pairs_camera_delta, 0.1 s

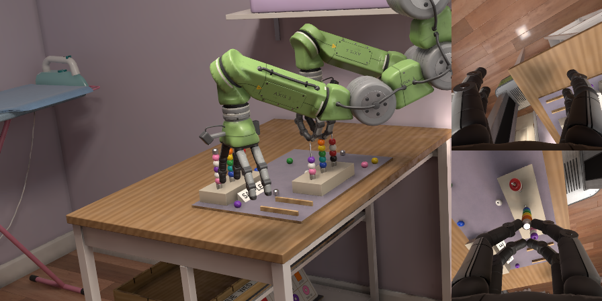R 241 -40 2014, 11 95 28, 60 16 -78, 11, tips 19 -13 146, 18 14 146, -18 7 143, -18 -8 143. L 41 73 1661, 11 96 27, -43 -20 88, 126, tips 18 74 147, 18 -74 147, -18 -74 147, -18 74 147. Base. Camera 676, -11 -96 -27

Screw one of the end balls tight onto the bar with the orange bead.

R: position x=-3 y=-2 z=+8 rotation rx=+3.4 ry=+28.2 rz=+8.1 grip=-11 thumb thumb_x=+0 thumb_y=+6 thumb_z=-2 index index_x=+0 index_y=-8 index_z=-3 middle middle_x=+0 middle_y=+0 middle_z=-1 ring ring_x=+0 ring_y=+1 ring_z=+0 | L: position x=+0 y=+0 z=+0 rotation rx=+0.1 ry=+0.0 rz=+0.1 | base forward=+0 left=+0 turn_left=+0.0
